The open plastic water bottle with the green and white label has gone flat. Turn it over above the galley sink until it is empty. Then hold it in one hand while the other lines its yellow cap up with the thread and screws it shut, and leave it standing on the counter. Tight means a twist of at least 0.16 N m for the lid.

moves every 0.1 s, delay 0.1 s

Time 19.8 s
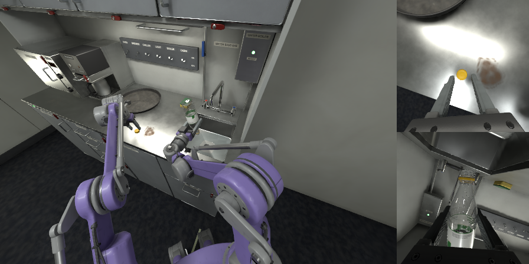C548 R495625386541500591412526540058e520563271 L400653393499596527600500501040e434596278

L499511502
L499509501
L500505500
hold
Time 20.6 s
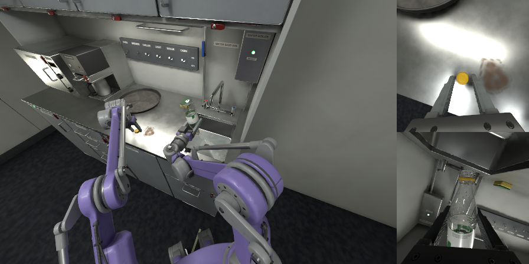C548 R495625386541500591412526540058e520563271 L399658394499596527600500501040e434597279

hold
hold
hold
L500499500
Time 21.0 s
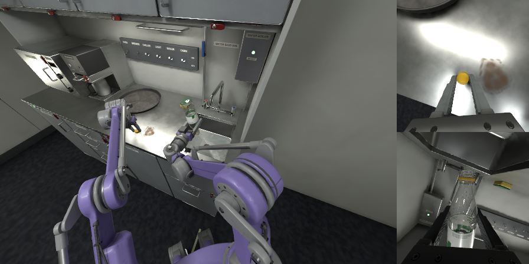C548 R495625386541500591412526540058e520563271 L399658394499596527600500501031e434597279

L501494498
L502489495
L502486493
L502485492
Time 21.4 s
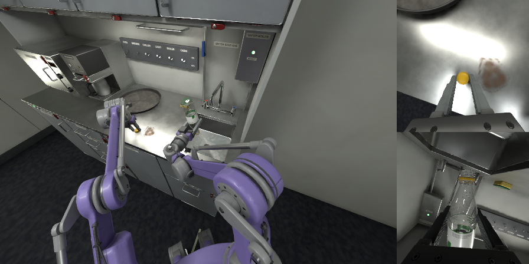C548 R495625386541500591412526540058e520563271 L400655393499596527600500501031e434594277

L502486493
L502489494
L501494497
hold
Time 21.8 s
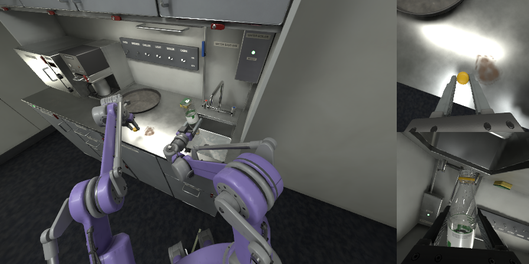C548 R495625386541500591412526540058e520563271 L401649390499596528600500501031e435590275

hold
hold
R494499502497500494500
R488498505494500487500
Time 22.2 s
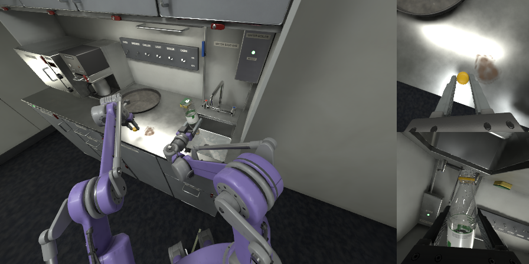C548 R495625386541500591412527540058e520563271 L401649390499596527600500501031e435591275

R483498508491500481500
R480498509489500476500
R477498510488500472500
R476498510486499468500 L501499499
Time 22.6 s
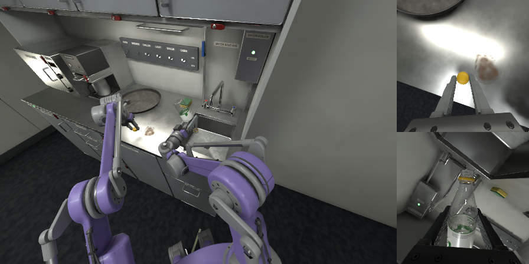C548 R487624390541500591426559533058e516565274 L401649390499596527600500501031e435591275

R477497510485499466500 L504493494
R480497509485500465500 L508486489501501500500
R484497507485500465500 L513479484
R488496505484500465500 L516475480501501500500
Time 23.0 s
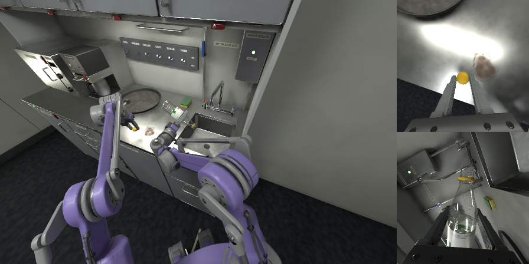C548 R478623394541500591466593515058e512568277 L403645387500596528600500500031e437583269

R493496502484500465500 L519471477502502500500
R495496499486499465500 L522467475502503500500
R493494493491497464500 L525463473502503500500
R488492487496494462500 L526462472502503500500
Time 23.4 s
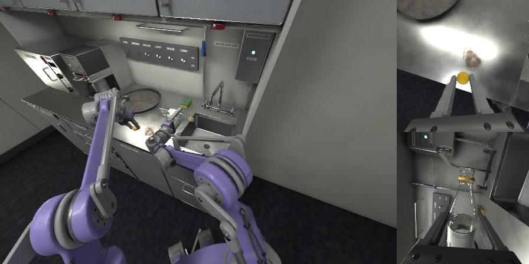C548 R474621395540498592519598494058e511569277 L412631376500595531600501497031e443570256

R482492476498493462500 L526462472502503500500
R478493467499492463500 L527462473502503500500
R476495462499492463500 L528463473503503500500
R476498460499493464500 L530464474503503500500
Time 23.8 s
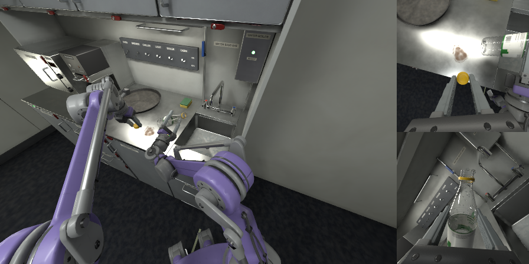C548 R466618383524483596570572496058e511566273 L423615364501594534600501492031e449561240

R477500461499493465500 L531466474503504501500
R479502465499493466500 L533469474503504501500
R484503474499493470500 L533475474504504500500
R489504483499494475500 L532481476504505500500
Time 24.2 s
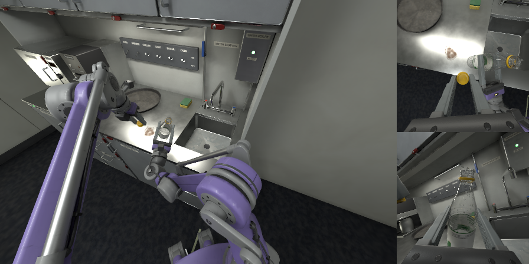C548 R456618367503477597596527504058e514564268 L437600352502592539599503487031e453557225

R493505489499496479500 L529491479504505500500
R496504494500497484500 L525499482503504500500
R498502498500498492500 L519504486502503500500
R499501500 L514505490502502500500
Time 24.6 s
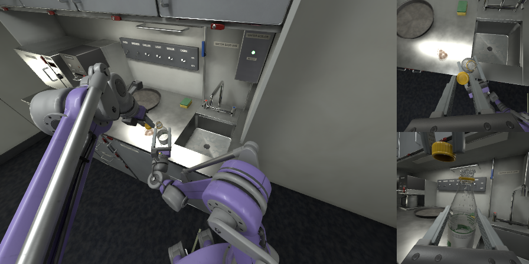C548 R453620363490479597600499510058e516563267 L449597343505590544598504481031e454555213

L508504495501501500500
hold
hold
hold
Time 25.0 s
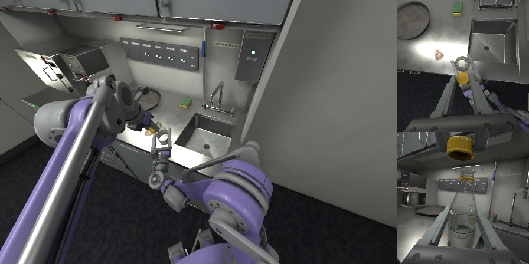C548 R453620363490479597600499510058e516563267 L452598341505589545598505479031e454555211

L501499504
L502498508501500500500
R500500500 L502498513
L503498515501500500500
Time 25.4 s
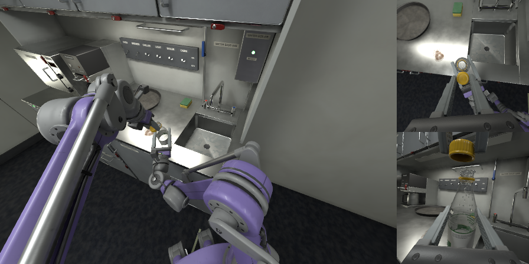C548 R453620363490479597600499510058e516563267 L453598344505589545598505479031e454555214

L503499515
L503500513
L502502510
L501503506
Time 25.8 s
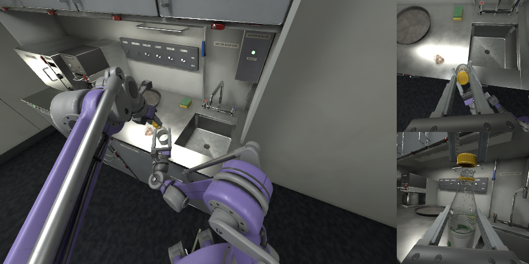C548 R453620362490479597600499510058e516563267 L454598350505589546598505479031e454556219

L500504503
L500505501
hold
L500501500
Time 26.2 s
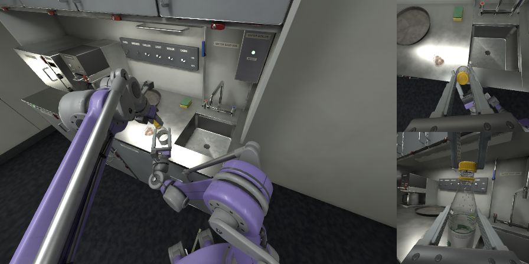C548 R453620363490479597600499510058e516563267 L454599351505589546598505479031e454556220

hold
hold
hold
hold
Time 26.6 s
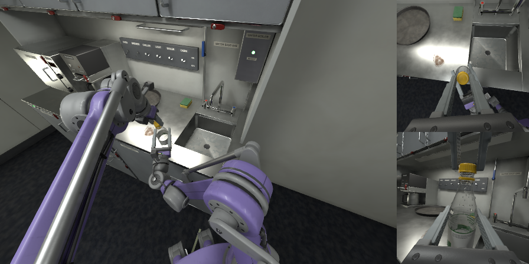C548 R453620362490479597600499510058e516563267 L454600351505589546598505479031e454556220

hold
hold
hold
hold
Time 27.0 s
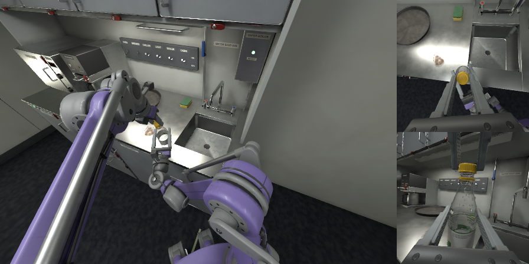C548 R453620362490479597600499510058e516563267 L454599351505589546598505479031e454556220

hold
hold
L500502501
L500504501500502500500
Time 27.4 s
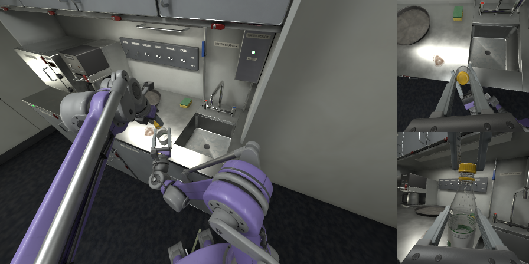C548 R453620363490479597600499510058e516563267 L454600351505589546598505479031e454556220

L500503501500508501500
L500502500500515503500
L500501500500520504500
L500501500500524505500
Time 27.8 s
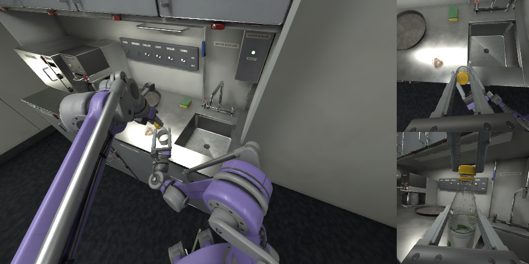C548 R453620363490479597600498510058e515563267 L454600351509589545593508465031e453556221

L500501500500528506500
L500502500500532507500
L500502500500536507500
L500502500499539508500
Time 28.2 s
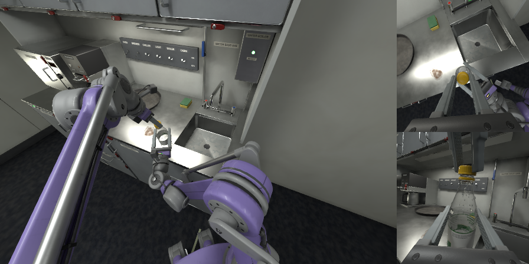C548 R453620363490479597600498510058e515563267 L454600351520590539568516428031e453557226

L500501501499540509500
L500501500500541509500
L501502500500541509500
L500502500500541509500
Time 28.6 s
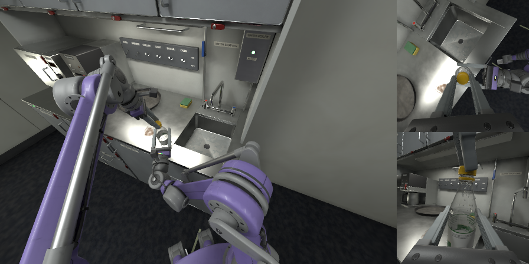C548 R453620363490479597600498510058e516563267 L454601351527593524513521403031e451560237

L500501500499542509500
L500501500500542509500
L500502500500541509500
L500501500500541509500
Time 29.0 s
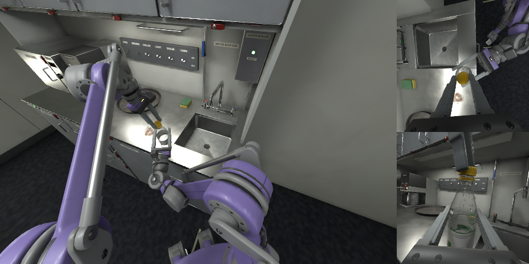C548 R453620363490479597600499510058e516563267 L454601351524597507452518414031e451566250

L500501500500541509500
L500501500500541509500
L500501500500541509500
L499501500500541509500
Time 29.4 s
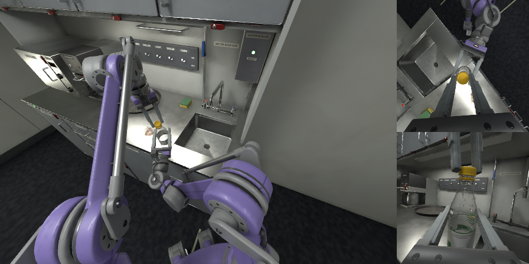C548 R453620363490479597600499510058e516563267 L454601351511599496409509459031e453571259

L499501501500541509500
L500501501500541509500
L500501501500540509500
L500501500500540509500
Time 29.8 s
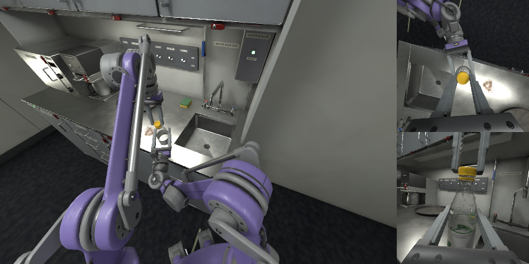C548 R453620363490479597600499510058e515563267 L454601351494600493402496520031e456571260

L499501500500541509500
L499501500500541508500
L500501501500541508500
L500501501501541509500
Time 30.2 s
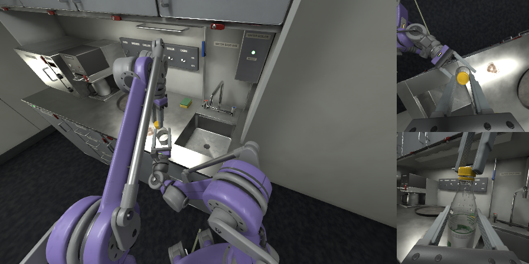C548 R453620363490479597600499510058e515563267 L454601351479598501433485573031e458566251

L500501501501541509500
L500501500500540508500
L500501501500539508500
L500501501500539508500
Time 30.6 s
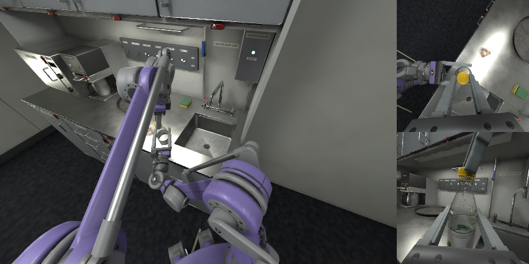C548 R453620363491479597600499509058e515563267 L454601351472595517489480597031e457560239

L500501501500536507500
L500501500500533507500
L500501500500530506500
R499500500500497499500 L500500501500527505500
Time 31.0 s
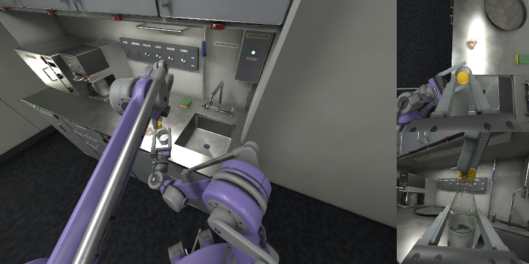C548 R453620362492479597600499508059e515563267 L454601351474591531541481589031e455558230

R500500500500498499500 L500500501500523504500
R500500500 L501500500500520504500
R499500500500500500505 L500500500500515504500
R499500500 L500500500500512503500
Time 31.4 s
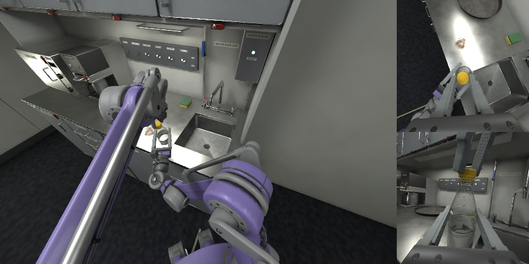C548 R453620362491479597600498509058e515563267 L454601351479590538568485572031e454557226

L500500500500508501500
hold
L500500500500503501500
hold
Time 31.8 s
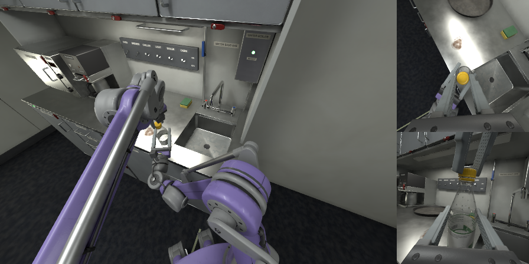C548 R453620363492479597600498508058e515563267 L454601351481590540573486567031e454556224

hold
hold
R499500500500498500500 L501500500500500500519
hold
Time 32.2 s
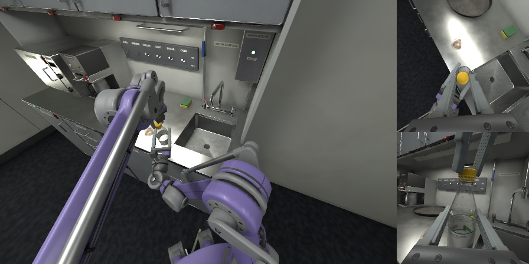C548 R453620363492479597600498508058e515563267 L454601351481590540573486566031e454556225

R500500500
hold
hold
hold
